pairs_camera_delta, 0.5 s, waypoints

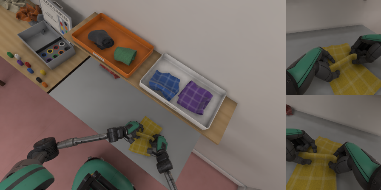R 55 276 946, -48 10 87, 52 -77 38, 0, tips 17 37 123, 16 58 124, 7 44 72, -10 41 64, -21 40 58. L -16 239 953, 39 59 71, -48 79 -38, 16, tips 18 -24 124, 16 -67 124, 7 -43 72, -10 -41 64, -22 -39 58. Base. Camera 978, 11 -39 -91

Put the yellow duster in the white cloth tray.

R: position x=-1 y=+2 z=+5 rotation rx=-0.1 ry=+0.1 rz=+0.1 thumb thumb_x=+1 thumb_y=+23 thumb_z=-10 index index_x=+4 index_y=-22 index_z=-10 middle middle_x=+0 middle_y=+0 middle_z=-5 ring ring_x=+0 ring_y=+0 ring_z=-6 little little_x=+1 little_y=+1 little_z=-4 | L: position x=-1 y=+2 z=+5 rotation rx=+0.1 ry=-0.2 rz=+0.0 grip=-16 thumb thumb_x=-1 thumb_y=-30 thumb_z=-9 index index_x=+3 index_y=+27 index_z=-9 middle middle_x=+0 middle_y=+0 middle_z=-5 ring ring_x=+0 ring_y=+0 ring_z=-6 little little_x=+1 little_y=+0 little_z=-4 | base forward=+0 left=+0 turn_left=+0.0
